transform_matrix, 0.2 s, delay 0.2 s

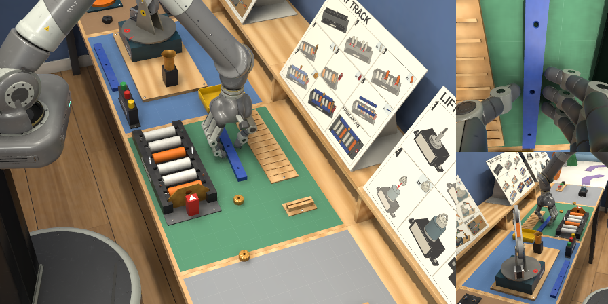R 584 89 24, -4 -1 -100, -97 -24 4, 33, tips 0 -30 175, 30 27 178, 0 26 178, -30 27 178. Base. Camera 489 -1245 1238, 5 73 -68, 100 -6 1
matrix: 0.238 -0.970 -0.038 0.584 -0.971 -0.238 -0.007 0.089 -0.002 0.038 -0.999 0.024; gripper: 0.033; thumb: 0.000 -0.030 0.175; index: 0.030 0.027 0.178; middle: 0.000 0.026 0.178; ring: -0.030 0.027 0.178
base: 0.000 0.000 0.000

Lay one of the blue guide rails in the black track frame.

matrix: 0.237 -0.970 -0.050 0.583 -0.972 -0.236 -0.011 0.089 -0.001 0.051 -0.999 0.020; gripper: 0.012; thumb: 0.000 -0.024 0.176; index: 0.030 0.019 0.178; middle: 0.000 0.021 0.179; ring: -0.030 0.019 0.178
